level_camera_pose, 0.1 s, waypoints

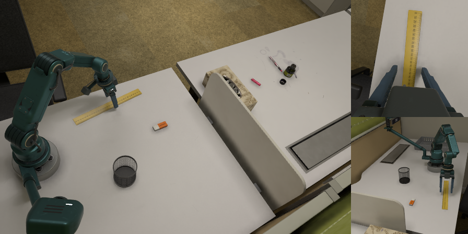R -112 963 701, 13 99 11, 61 0 -79, 56. Camera 996, 14 82 55, 99 -16 0
R472741425513599511561500421056

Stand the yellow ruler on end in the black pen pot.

R472743425513599511561500421056
